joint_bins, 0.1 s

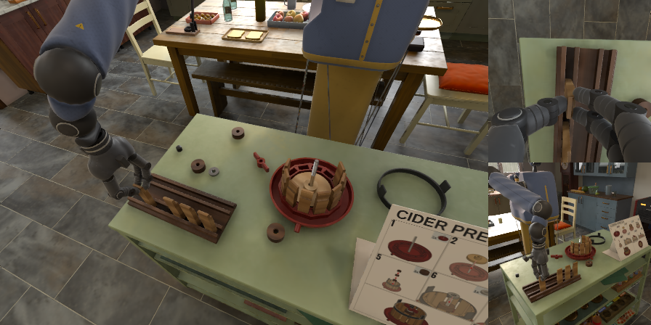R joints 109 29 -134 62 -70 32 -60, 960 -417 121, -6 0 -100, -100 -2 6, 4, tips 0 -13 176, 15 13 178, -15 13 178. Torso joints 669. Camera 1145 64 652, -55 -34 -77, -43 90 -9

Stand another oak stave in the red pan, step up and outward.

130 128 128 128 126 129 127 0 128 128 128 128 128 128 128 128 128 128
